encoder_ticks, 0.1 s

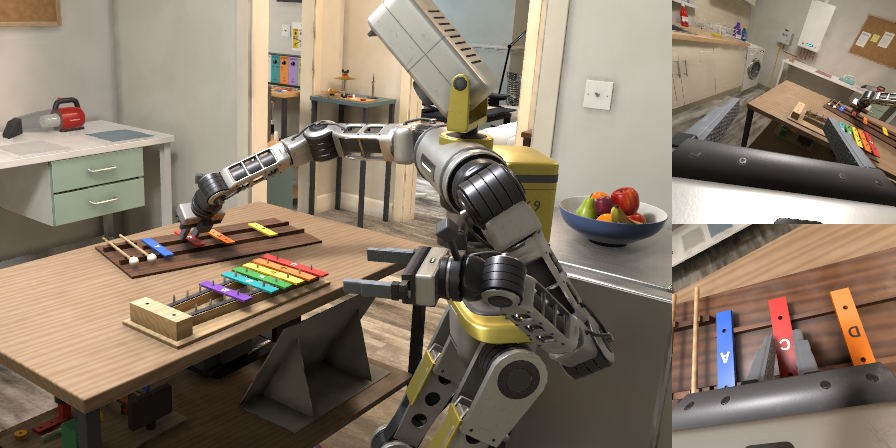R joints 84 43 -110 59 -128 64 96, 613 -479 884, 34 -58 -74, -86 -51 0, 24. L joints -34 12 70 144 -69 66 -39, 277 340 1091, 91 -42 -7, -41 -91 8, 110. Torso joints 423. Base. Camera 440 1417 1492, -10 -95 -29, -99 10 4
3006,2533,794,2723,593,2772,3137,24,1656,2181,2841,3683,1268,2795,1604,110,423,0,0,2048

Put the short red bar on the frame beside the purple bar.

3052,2556,803,2793,594,2828,3134,14,1656,2181,2841,3683,1269,2795,1603,110,423,0,0,2048
